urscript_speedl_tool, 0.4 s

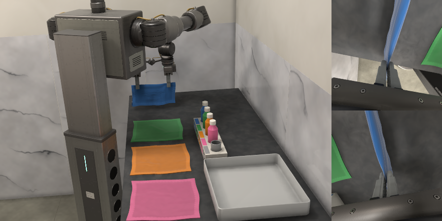R -21 715 2130, 0 100 1, -4 -1 100, 5. L -196 715 2122, -1 100 0, 5 0 -100, 5. Base. Camera 855, -2 38 93, 100 5 0

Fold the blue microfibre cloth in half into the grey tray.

speedl(in_tool([0.054, -0.088, -0.041, 0.00, -0.01, 0.38]), a=5) # right
rq_move(241) # right
speedl(in_tool([-0.050, 0.023, -0.041, 0.01, 0.01, 0.38]), a=5) # left
rq_move(241) # left
set_base([0.000, 0.000, 0.000])
